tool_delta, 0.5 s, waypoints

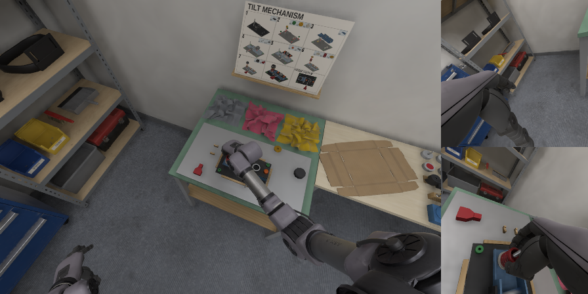R 41 831 417, 0 100 0, -58 0 81, 26, tips 15 25 124, 22 65 125, 5 67 125, -12 43 56, -28 40 51. L -447 779 -23, 0 100 0, 58 0 -81, 96, tips 15 12 123, 26 -105 124, 5 -106 125, -16 -106 122, -40 -102 103. Base. Head -36 60. Camera 1668, 0 87 50, 100 0 0

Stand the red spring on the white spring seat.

R500500502500500500485t501511498i499494498m500496499r500500500l500500500 L500500500 B500500500 E500500
